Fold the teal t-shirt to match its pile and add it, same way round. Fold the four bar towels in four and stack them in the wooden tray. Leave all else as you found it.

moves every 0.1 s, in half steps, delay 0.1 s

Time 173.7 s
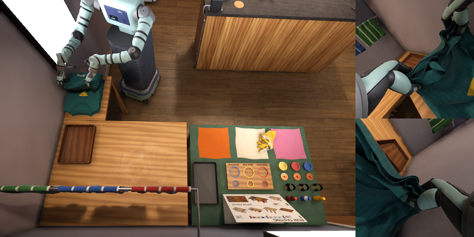C568 R297828447477596488481484403000t523535604i518551606m503545604e315806546 L346828448476596490527517595004t509467603i519452605m502449605e437778486

R501526481 L501526481
R503516490 L504518488
R502506497 L503508495
hold
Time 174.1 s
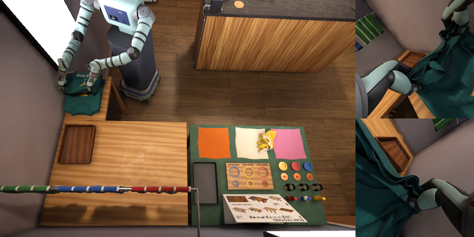C568 R297834442477596488481483403000t523535604i518551606m504545604e317804543 L346834443476596490527517595004t509467603i519452605m502449605e435781488

hold
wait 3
R500496503
hold
hold
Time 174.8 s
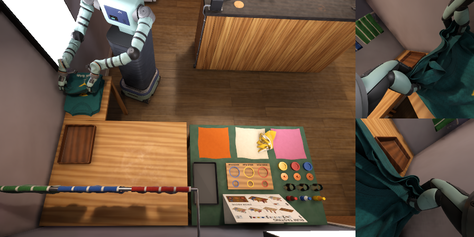C568 R297835442477596488481483403000t523535604i518551606m504545604e317804543 L346835443475596490527517595004t509467603i519452605m502449605e435781488

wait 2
R502496504 L502496504
R503496507 L501496506 B501501500
R502496511 L501496508 B503501500
R501496513 L502496511 B505502500
R500498514 L502498514 B506503500
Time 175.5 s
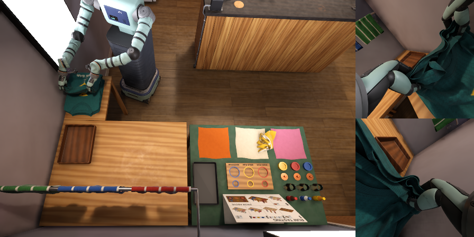C568 R297834442477596487481483403000t523535604i518551606m504545604e317805543 L346835443476596489527517595004t509467603i519452605m502449605e435782487

R501496516 L500498517 B507503500
R501496520 L502496521 B509504500
R500496524 L501496523 B510505500
R500496524 L500498524 B511505500
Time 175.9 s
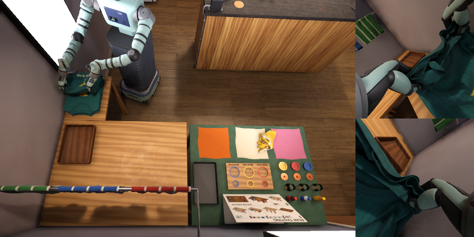C568 R297835442477596488481483403000t523535604i518551606m504545604e316808543 L346835443475596489527517595004t509467603i519452605m502449605e436782484

R500498527 L500498527 B511505500
R499498529 L501496530 B512505500
R500496532 L500496532 B513506501
R500496532 L500496532 B514506501
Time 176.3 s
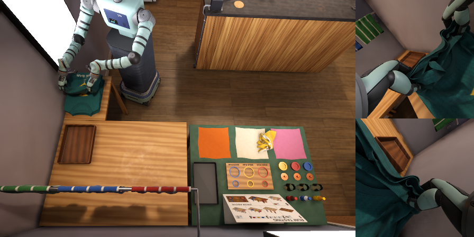C568 R297835442477596487481483403000t523535604i518551606m504545604e315812542 L346835443475596489527517595004t509467603i519452605m502449605e437783478

R500496532 L500498532e499498502 B514506500
R500496532 L500498532 B515506500
R500496534 L500496534 B515507500
R500498534 L500498534 B515507500
